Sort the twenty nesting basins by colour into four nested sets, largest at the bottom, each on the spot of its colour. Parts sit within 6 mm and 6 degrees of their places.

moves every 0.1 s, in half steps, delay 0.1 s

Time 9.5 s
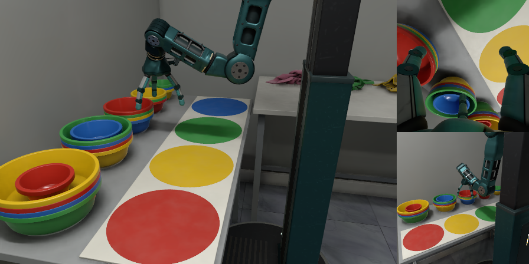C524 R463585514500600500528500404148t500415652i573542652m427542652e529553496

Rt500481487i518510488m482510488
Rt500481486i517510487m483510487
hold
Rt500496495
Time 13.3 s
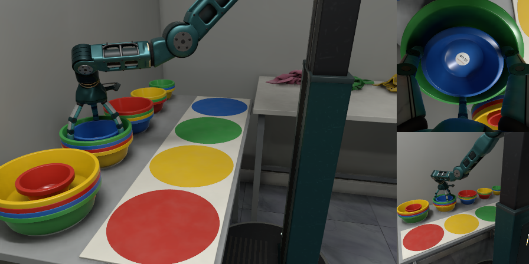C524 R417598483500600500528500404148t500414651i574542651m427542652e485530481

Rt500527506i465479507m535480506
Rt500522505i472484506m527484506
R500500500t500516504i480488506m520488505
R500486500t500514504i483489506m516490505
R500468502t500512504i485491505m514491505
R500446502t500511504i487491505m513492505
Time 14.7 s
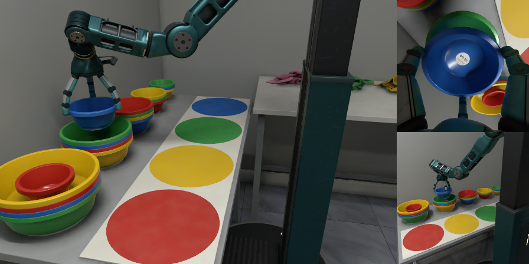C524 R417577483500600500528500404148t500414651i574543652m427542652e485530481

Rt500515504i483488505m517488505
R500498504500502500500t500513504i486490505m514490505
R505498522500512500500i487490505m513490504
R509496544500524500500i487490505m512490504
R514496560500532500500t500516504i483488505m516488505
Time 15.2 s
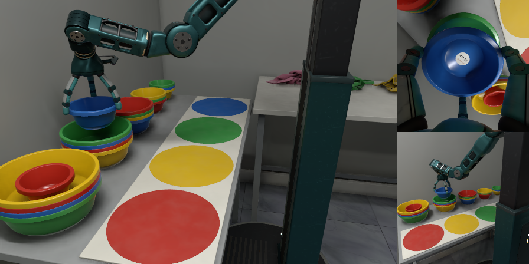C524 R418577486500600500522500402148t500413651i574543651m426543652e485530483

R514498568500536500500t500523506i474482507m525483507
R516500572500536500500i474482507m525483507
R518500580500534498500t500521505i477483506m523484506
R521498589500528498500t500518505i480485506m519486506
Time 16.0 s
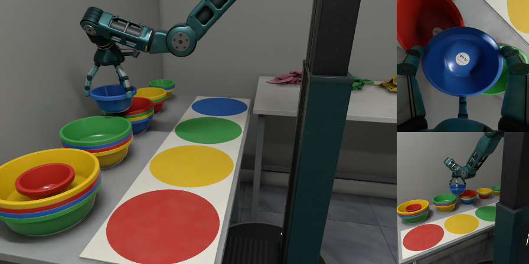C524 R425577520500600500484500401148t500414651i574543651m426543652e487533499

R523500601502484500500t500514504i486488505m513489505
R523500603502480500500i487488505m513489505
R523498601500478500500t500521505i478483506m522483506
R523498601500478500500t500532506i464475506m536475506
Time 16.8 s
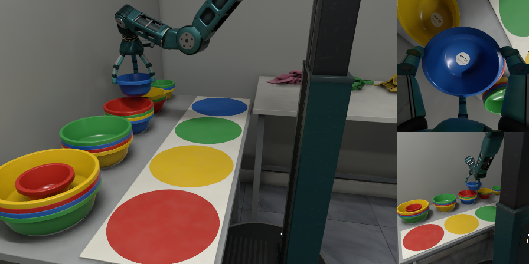C524 R436577569500600500515500401148t500414651i574543651m427542652e495534523

R523504601500478500500t500515504i485487505m514487505
R521524593500482502500t500514504i488488505m511489504
R518546578502486502500t500513504i490490504m510490504
R511564548502492502500t500512504i491490504m509491504
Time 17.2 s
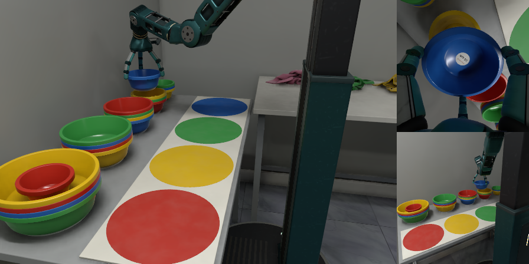C524 R440579588501600499528499404148t500414651i574543651m426543651e497531531

R505572520502496502500t500511504i491491504m508491504
R500564504t500515505i488488505m511489505
R500548498t500514504i486488505m513488505
R500534498500500500500t500504501i496496502m505496502
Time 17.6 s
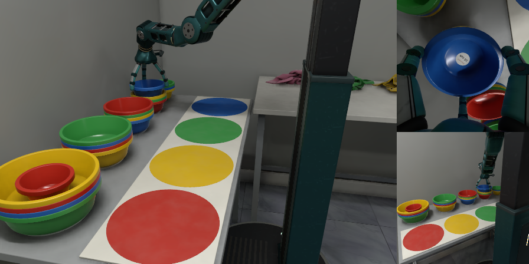C524 R442594595500600500533500405148t500414651i574543651m426543651e497529535

R500524498t500499500i501500500m499500500
R498512500t500499500i501501499m499501499
Rt500499500i502501499m498501499
Rt500498499i502501498m498501498
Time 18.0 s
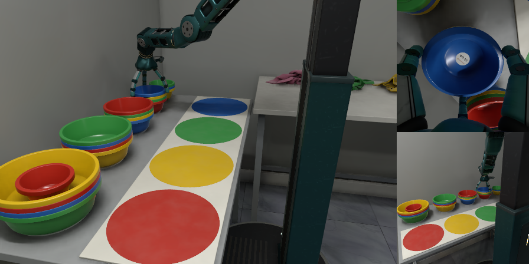C524 R442599595500600500533500406148t500411651i576544650m424544651e496528536

R500500498t500495496i504502497m496502497
Rt500496497i504502497m497502498
Ri502501499
Rt500501500
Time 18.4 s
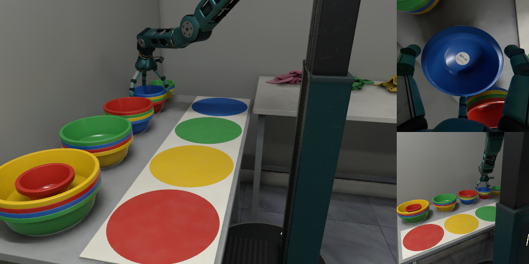C524 R442599595500600500533500406148t500407647i580546647m421546648e496528536

hold
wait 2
R500476492t500502502i498499502m502499502
R497454478500502500500t500508505i494496505m507496505
R494458442500506500500t500511504i490494504m511494504
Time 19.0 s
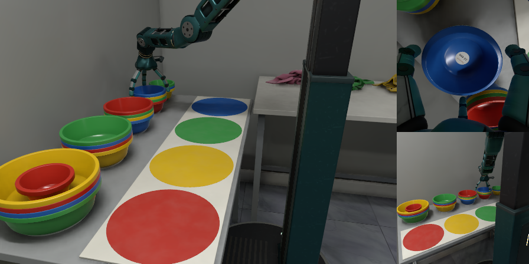C524 R441595593500600500532500405148t500410649i579546649m421545649e498530533

R491472410502510500500t500510503i488493503m512493503
R489482394502514500500t500506501i490494501m510494501
R489488390500518500500i491495500m510494500
R489494390500518498500t500503500i490494500m509495500
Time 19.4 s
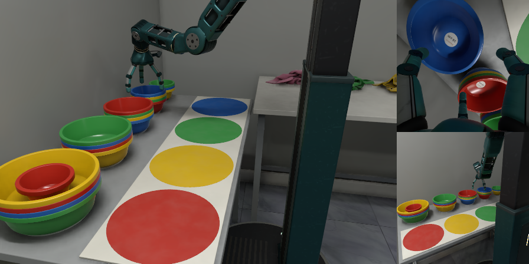C524 R439589574499600502524502403136t500421653i565538653m436537653e501539520

R489498390500520498500t500507500i490494500m509495500
R489498390500520498500t500510500i490494500m509495500
R489498390500520500500t500510500i490494500m509495500
R489500390500520500500t500509499i490494500m509495499
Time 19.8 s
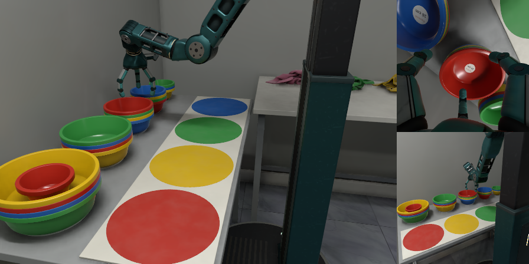C524 R437588550499600503509503400111t500431653i553531652m447531653e501542508

R489500390500520498500t500508500i490494500m509495500
R489500390500518498500t500509500i490494500m510494500
R487500392500516498500t500509500i490494500m510494500
R487502392500514498500t500510500i490494500m510494500
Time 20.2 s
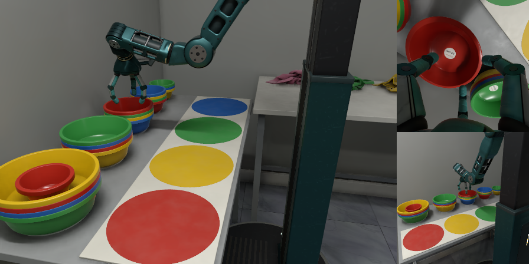C524 R435588526500600504495504400085t500442653i541524653m458524653e498541498

R489500392500510500500t500509500i490494500m511494500
R489500392t500511500i489494500m511494500
R489500392500494500500t500512500i489494500m511494500
R489500396500482498500t500512500i490494500m510494500
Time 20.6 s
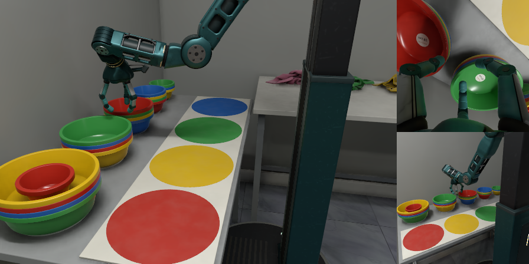C524 R432588502500600505489505401057t500455653i528516653m471517653e495539488

R491500404500470498500t500512500i495497500m505497500
R492500414500464500500t500513500i497498500m504498500
R492500426500464500500
R492500434500464500500t500507497i489494495m512493495
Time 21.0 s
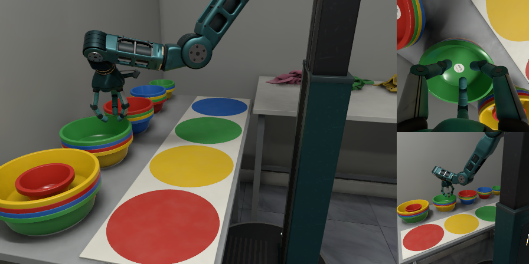C524 R430588482500600506512506401035t500471653i521512653m479512653e495538479

R494500440498464500500t500502500i499500500m501499500
R494500442498462502500t500505499i495497498m505497498
R494500442500462502500t500512496i488493494m512493494
R494500444500464500500t500499500i502501501m497502501
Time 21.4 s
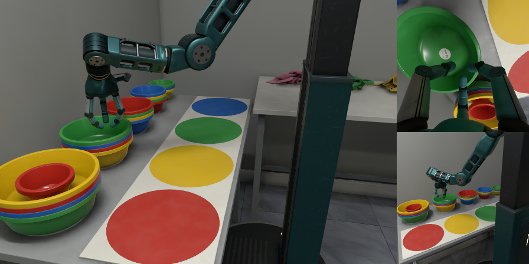C524 R429588470498600506536506407025t500476652i517510651m484510651e497538476

R494500444500464500500t500497502i507504503m492504503
R494500446500464502500
R494500446500464502500t500499501
R494500446500462500500
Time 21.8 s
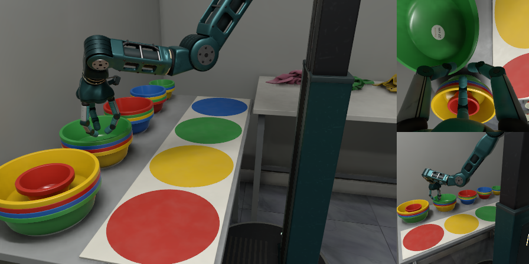C524 R428588457496600506560507420027t500477652i518510652m481511652e498537471

R496500446500462500500
R495502448500464502500
R495502448498464502500
R495500448498464502500
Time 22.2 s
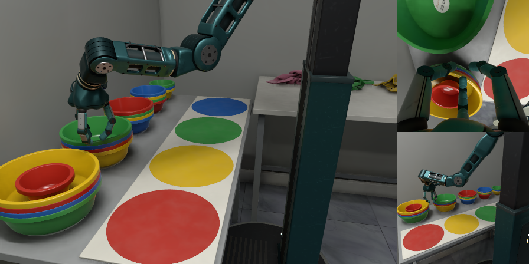C524 R426589444494600505582508444029t500477652i520511652m480512652e500537467

R495502448500464502500
R495502448500464500500
R497502448500462500500
R495504448498464502500
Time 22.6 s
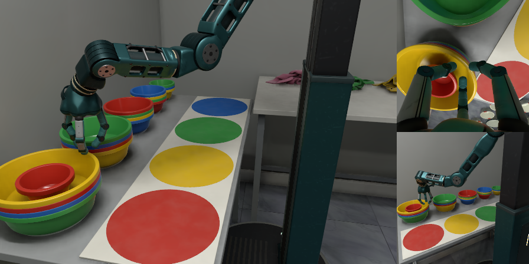C524 R425589432493600503595508469029t500477652i520511652m480512652e500535463

R494504446498464502500
R495504448500464500500
R495508450500464500500
R497510458498470502500
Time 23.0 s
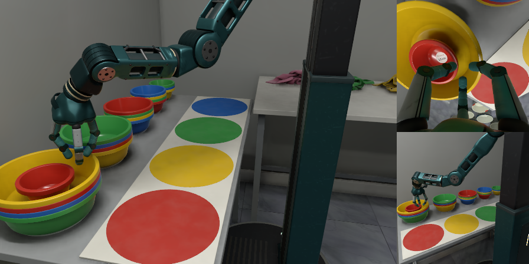C524 R424590420492600501600508496029t500477652i520511652m480512652e498532459

R497512470498478502500
R498508486498488500500
R500502498
hold
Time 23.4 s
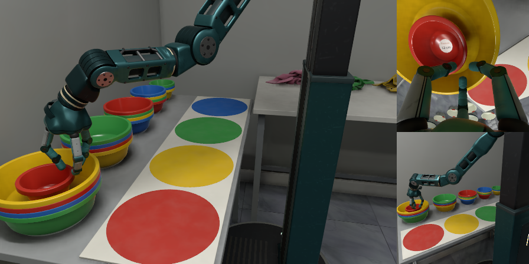C524 R423592415492600500599508510029t500477652i520511652m480512652e497531458

hold
R500514502
R500528502t500503500i498499500m502499500
R498532502t500505500i496498500m504498500
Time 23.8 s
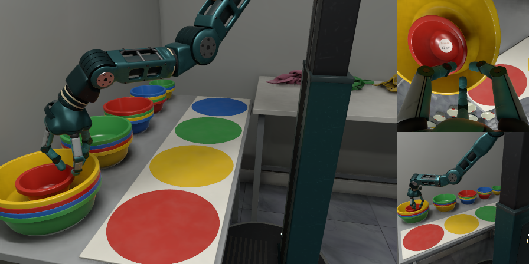C524 R424594415492600499599508510029t500477652i520511652m480512652e497531458

R498528500t500505500m504498500
R500518500t500505500i496498500m504497500
R500508500t500505500i496498500m504497500
Rt500505500i496498500m504497500
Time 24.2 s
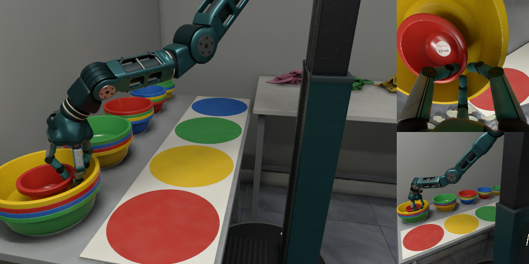C524 R423599415492600499599508510018t500483652i515509652m484509653e496530458

Rt500499500i498499500m505497500
Rt500504498i494497497m506497497
Rt500510495i489493493m511494493
Rt500515493i485491491m514492490
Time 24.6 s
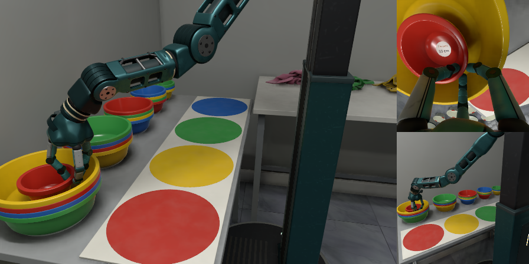C524 R423600415492600499599508510013t500484653i512507652m488507652e496530458

Ri488493493
Rm511493493
Rt500514493i490493494m510493494
R502498500500500502500i491493494m509493494
R502490500498500512500i491493494m509493494
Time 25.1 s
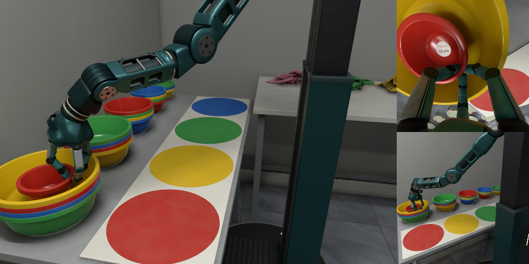C524 R423599415491600499599509510009t500485652i510506651m490506650e497530458

R502478500497500522500i491493494m509493494
R504468502499500524500i491493495m509493495
R504460502499500518500i492493495m508493495
R502448500i492492495m508493495
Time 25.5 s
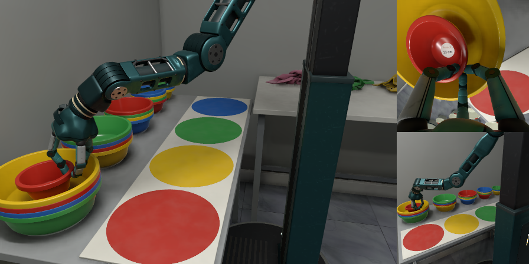C524 R423594415477597498597524510009t500484653i510506650m490506650e505537462

R498438500500500502500t500515492i493492495m507492495
R498440500i493492495m507492495
R500450500i493492495m507492495
R500462500i493491495m507492495
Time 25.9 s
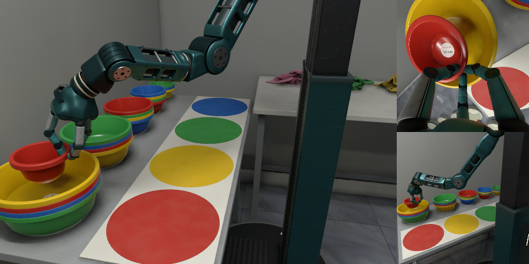C524 R423581415474597497596526510009t500484653i510506650m490506650e505537462

R500474500i494491495m506491495
R500486500i494491495m506491495
Ri494491496m506491496
Ri494491496m506491496
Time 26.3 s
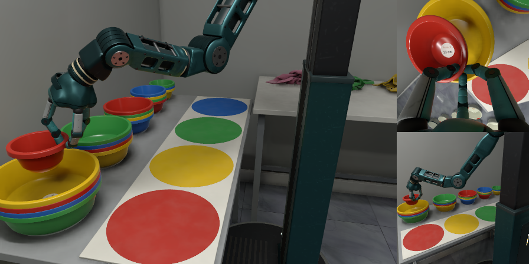C524 R423577415475597497596526510008t500484653i510506650m490506650e504537461

Ri495491496m505491496
R500500502500502500500t500516491i495490495m505491495
R504500508500516502500i495490495m505491495
R506500516500530502500i495490496m505491496
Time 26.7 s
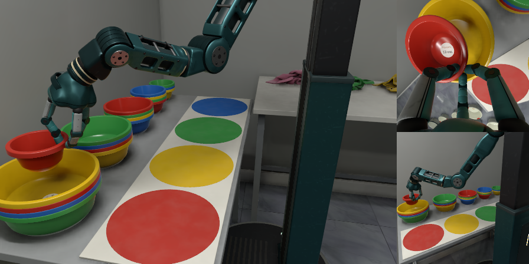C524 R423577416475597498596526508009t500485652i510506650m490506650e505537461

R509500518500536500500i495490496m504491497
R507498518500536500500i496490496m504491497
R505500520500536500500i496490495m504490496
R503500522502536500500i496490496m504490496
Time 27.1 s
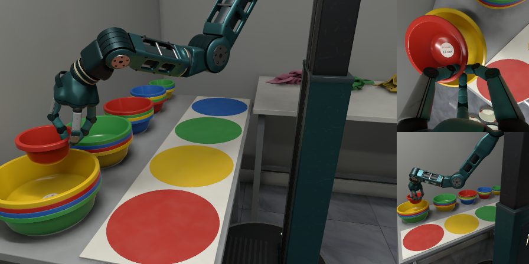C524 R425577419474597504595526485009t500485652i510506650m490506651e504536459

R501500522502536500500i496490496m504490496
R501500522500538500500i496490496m504490496
R501500522500538498500i496490496m503490496
R497498524500536498500t500516491i497490496m503490496
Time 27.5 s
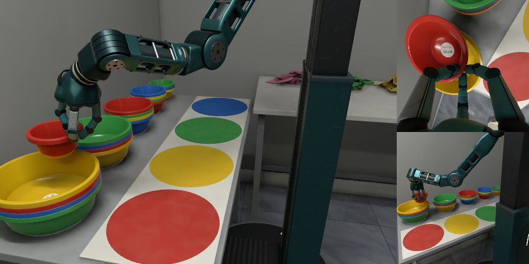C524 R425577425477597511586526456009t500485652i510506650m490506650e501532455

R495498526502536500500i497490496m503490496
R497500528502536500500i497490497m503490497
R495500528500536500500i496490497m503490497
R493500530500536500500i496490497m503490497
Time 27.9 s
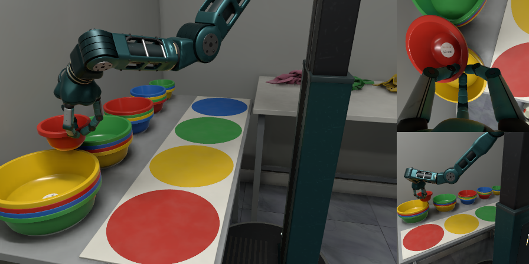C524 R425577431481597518571526434009t500485652i510506650m490506650e496527453

R493498534500536500500i496490496m504490496
R493498536500536500500i496490496m504490496
R491500540500536500500i496490496m503490497
R491500546500536500500i496490496m503490497
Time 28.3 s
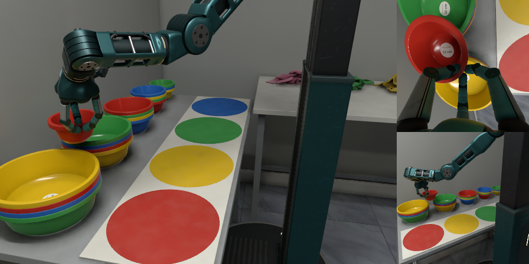C524 R423577439486597522550526417009t500485652i510506650m490506650e490521453

R494498556500538498500i496490496m503490497
R496498568500536498500i496490496m504490496
R498500584502532500500i496490496m504490496
R505502600502528500500i496490496m504490496
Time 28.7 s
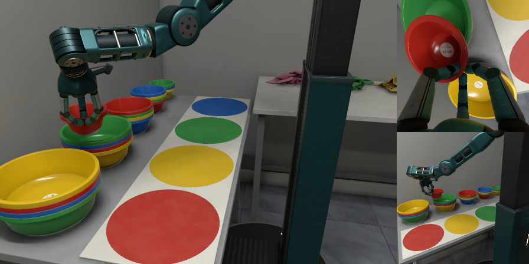C524 R422577452493597524525525407009t500485652i510506650m490506650e485520459

R509500606500520500500i496490496m503490496
R513500608500514500500i496490496m503490496
R517498608502510500500i496490496m503490497
R517500606502510500500i496490496m503490497
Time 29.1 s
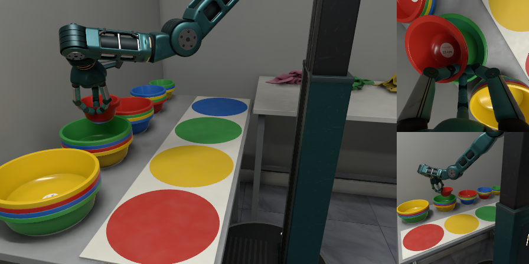C524 R424577476497597525511525404009t500485652i510506650m490506650e489531473

R513500606502516500500i496490496m503490497
R509500608500520500500i496490496m504490496
R509500608500516500500i496490496m504490496
R515500606502510498500i496490496m503490496
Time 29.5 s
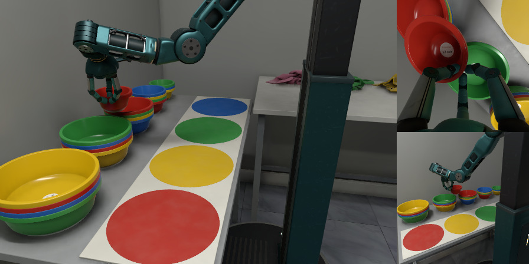C524 R427577500500597525499525403009t500485652i510506650m490506650e491535484

R521500605i496490496m503490497
R525500603502496500500i496490496m503490497
R525498603502492502500i496490496m503490497
R527498605500490502500i496490496m504490496
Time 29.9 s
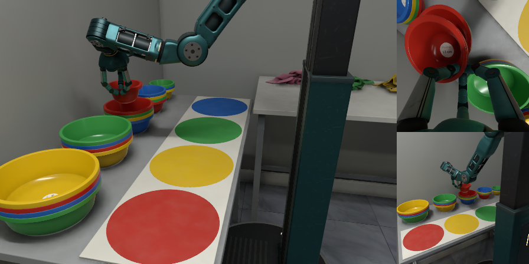C524 R431577523501597525499525403009t500485652i510506650m490506651e496540495

R529500605500488500500i496490496m504490496
R529500603502486500500i496490496m504490496
R529500601502486500500i496490496m503490496
R529500603502486500500i496490496m503490496
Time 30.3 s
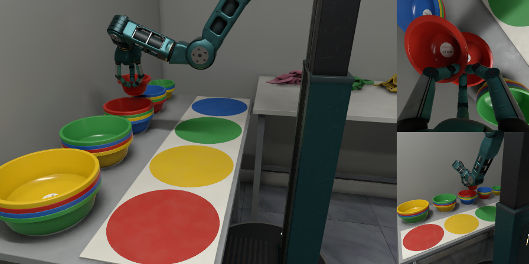C524 R438577546498597525508525403009t500485652i510506650m490506650e503544504

R529500605502486500500i496490496m503490497
R529498605502486502500i496490496m503490497
R529498603502486502500i496490496m503490497
R529500603502486500500i496490496m504490496
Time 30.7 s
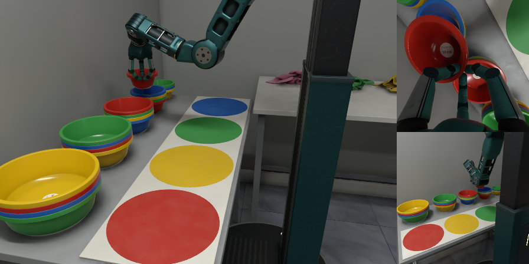C524 R444577569495597525518525405009t500485652i510506650m490506650e508544513

R529500603500484500500i496490496m504490496
R529498603500484502500i496490496m504490496
R529498603502486502500i496490496m503490497
R529500603502488500500i496490496m503490497
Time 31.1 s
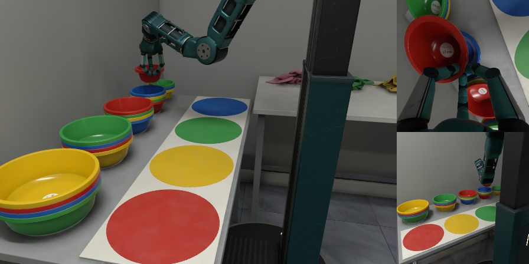C524 R450577592492597524529525408009t500485652i510506650m490506650e510542524

R527502603502488500500i496490496m503490497
R525506601502488502500i496490496m504490496
R523528593500490502500i496490496m504490496
R520552579500490500500i497490496m504490496
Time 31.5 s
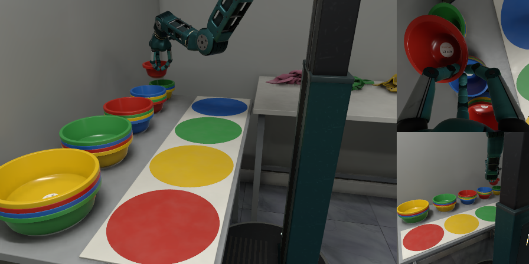C524 R456578615490597523537525411009t500485652i510506650m490506651e510535537

R513570552i497490496m503490496
R507578526502496502500i497490496m503490496
R502568508i496490496m503490496
R498550498t500512494i496494498m503494498
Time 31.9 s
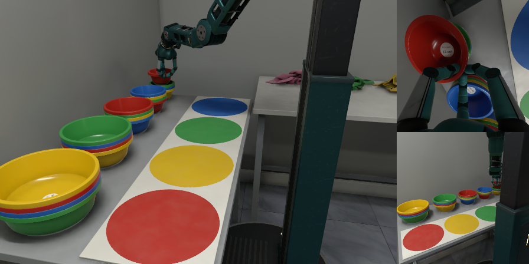C524 R459594626489597522541525412009t500485652i510506650m490506650e510531544

R498536496t500504498i499497499m501497499
R498526498t500499500i501500500m499500500
R498512500t500499500i501501500m499501500
R500508498t500499499i502501500m498501500
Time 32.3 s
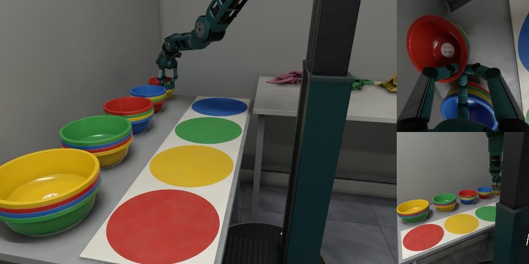C524 R459600626489597523541526413011t500482653i510506650m490506650e508529545

Rt500499499i503502500m497502500
Rt500496499i506504501m494504501
Rt500496500i509505503m491505503
Ri511506504
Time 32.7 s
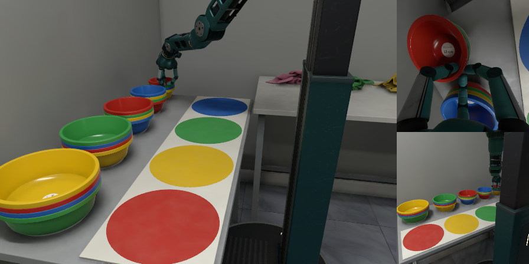C524 R459600626489597523541526413017t500479652i512507649m486508650e508529545

Ri511506505
Ri510506504
Ri509505504
hold
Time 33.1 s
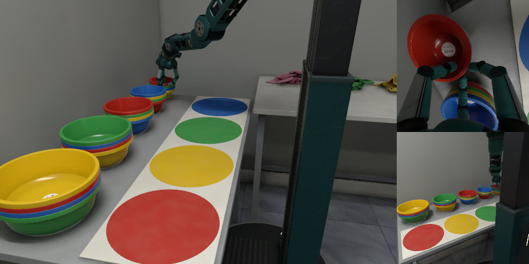C524 R459600626489597524541526413029t500477652i520512652m481511652e508529545

Ri500500501
Rt500501500i495497499
hold
hold
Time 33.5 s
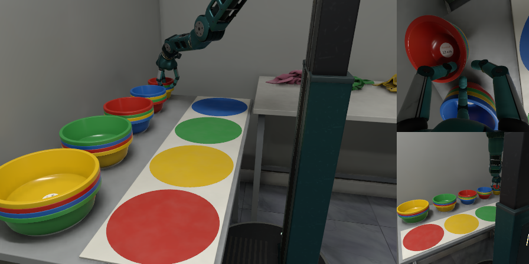C524 R459601626489597523541526413030t500478652i522513654m481511652e508529545

Ri498499499
hold
hold
R500476498
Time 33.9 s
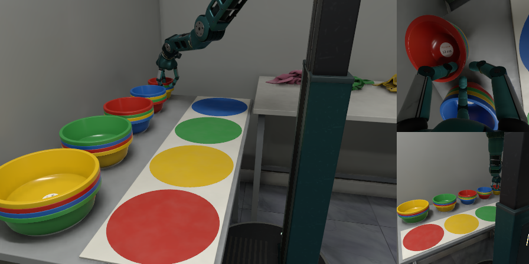C524 R459601625489597523541526413028t500478652i520511653m481511652e508529545

R500450498
R500436498
R500438500
R500462500
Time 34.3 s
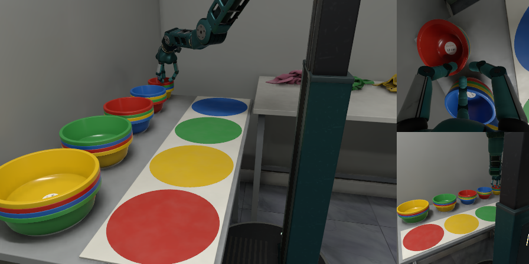C524 R459590625489597523541526413028t500478652i520511653m481511652e510532543

hold
hold
R500500502
hold
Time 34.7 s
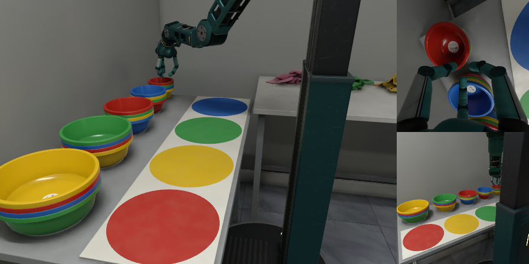C524 R459587625489597523541526413028t500478652i520511653m481511652e510532542

B496500499
B483500497
B468500494
B457500493
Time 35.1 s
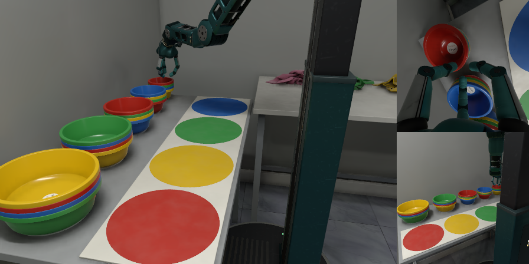C524 R463588625490597523541525412028t500478652i520511653m481511652e518532542

B454500493
B460500494
B474500495
hold
